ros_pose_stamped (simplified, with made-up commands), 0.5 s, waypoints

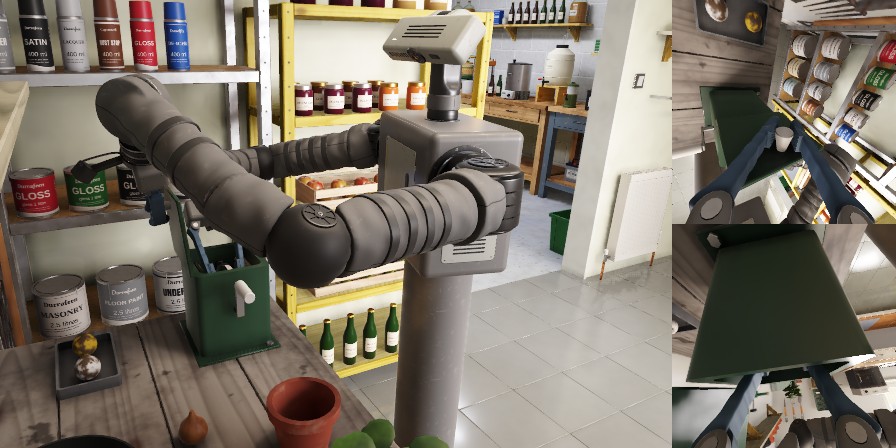R 454 44 1018, -18 67 -72, -97 -26 0, 34. L 569 53 1157, 1 -59 -81, 26 -78 57, 15. Camera 450 990 1452, -20 -92 -33, -98 21 2
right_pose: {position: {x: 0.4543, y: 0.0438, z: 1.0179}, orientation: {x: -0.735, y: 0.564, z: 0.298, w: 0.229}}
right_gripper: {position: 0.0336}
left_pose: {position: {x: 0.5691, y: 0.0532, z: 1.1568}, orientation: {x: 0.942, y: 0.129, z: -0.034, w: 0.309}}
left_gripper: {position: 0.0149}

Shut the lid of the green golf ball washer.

right_pose: {position: {x: 0.4580, y: 0.0312, z: 1.0787}, orientation: {x: -0.734, y: 0.562, z: 0.300, w: 0.234}}
right_gripper: {position: 0.0339}
left_pose: {position: {x: 0.5688, y: 0.0545, z: 1.1566}, orientation: {x: 0.942, y: 0.128, z: -0.034, w: 0.309}}
left_gripper: {position: 0.0002}
